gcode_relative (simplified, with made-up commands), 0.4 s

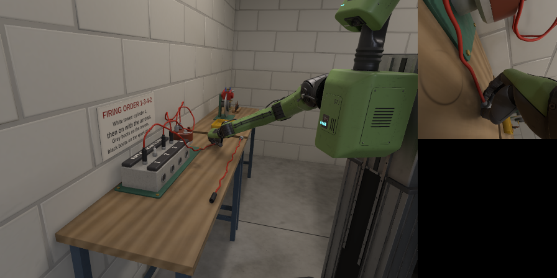R 325 -744 16, -29 -59 -75, 73 -64 22, 12, tips 14 32 123, 24 56 124, 6 64 125, -10 40 59. Base. Camera 578 659 516, -14 -94 -32, -99 14 3

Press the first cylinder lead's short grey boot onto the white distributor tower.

G91 G1 X7.1 Y3.4 Z40.3 A-3.6 B-3.7 C-3.2 S0.3
M100 (thumb) -0.3 -6.3 4.1
M100 (index) 0.8 2.8 1.9
M100 (middle) 0.3 1.8 1.6
M100 (ring) 0.0 1.5 -2.6
